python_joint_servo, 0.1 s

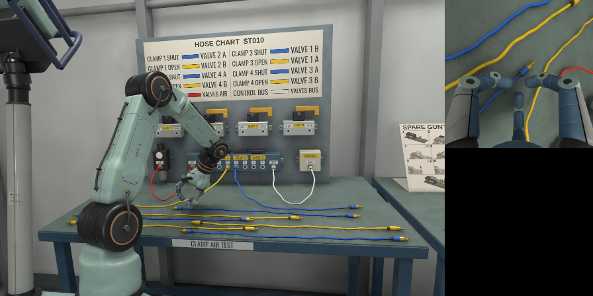R joints 27 14 110 35 65 -78, 384 -74 31, 0 50 -87, 87 43 25, 24, tips 0 -20 132, 17 10 133, -17 10 132. Torso joints 151. Base. Camera -706 -402 463, 97 16 -19, 15 -99 -4
arm.servo_j([0.472, 0.249, 1.912, 0.614, 1.143, -1.355])
arm.gripper.move(0.024)
arm.move_thumb(0.000, -0.020, 0.132)
arm.move_index(0.017, 0.010, 0.133)
arm.move_middle(-0.017, 0.010, 0.132)
torso.move(0.151)
base.move(0.000, 0.000, 0.000)

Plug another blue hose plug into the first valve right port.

arm.servo_j([0.464, 0.252, 1.914, 0.613, 1.139, -1.358])
arm.move_middle(-0.017, 0.010, 0.133)
